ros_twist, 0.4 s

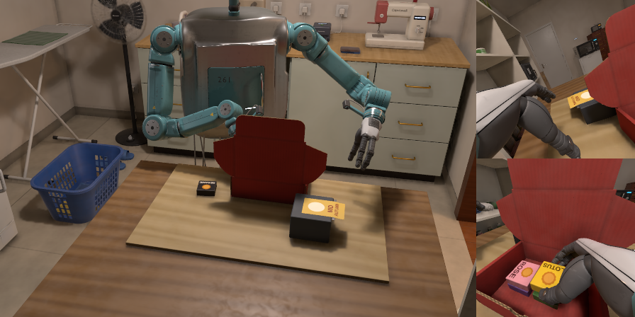R 404 61 84, 21 60 -77, 95 -32 0, 54, tips 15 11 124, 21 79 125, 4 80 125. L 523 312 165, 27 -40 -88, -94 11 -33, 96, tips 15 12 123, 21 -105 124, 4 -106 125. Base. Camera 1666 -152 834, -87 9 -49, 10 99 0

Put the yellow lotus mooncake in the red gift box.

right_twist: {linear: {x: 0.004, y: 0.011, z: -0.054}, angular: {x: 0.00, y: 0.00, z: 0.00}}
right_gripper: {position: 0.039}
right_thumb: {thumb_x: 0.000, thumb_y: -0.012, thumb_z: 0.002}
right_index: {index_x: 0.001, index_y: 0.009, index_z: 0.002}
right_middle: {middle_x: 0.000, middle_y: 0.006, middle_z: 0.002}
left_twist: {linear: {x: 0.000, y: 0.000, z: 0.000}, angular: {x: 0.00, y: 0.00, z: 0.00}}
left_gripper: {position: 0.096}
left_thumb: {thumb_x: 0.000, thumb_y: 0.000, thumb_z: 0.000}
left_index: {index_x: 0.000, index_y: 0.000, index_z: 0.000}
left_middle: {middle_x: 0.000, middle_y: 0.000, middle_z: 0.000}
cmd_vel: {linear: {x: 0.000, y: 0.000}, angular: {z: 0.000}}
